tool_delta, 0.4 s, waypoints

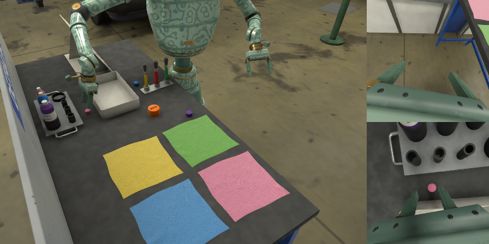R -463 817 1096, -20 96 -17, -62 1 78, 50. L 417 776 1321, 17 77 -62, -96 0 -26, 110. Base. Camera 885, 0 65 76, 100 0 0

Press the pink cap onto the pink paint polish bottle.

R500501503500500500500 L500500500
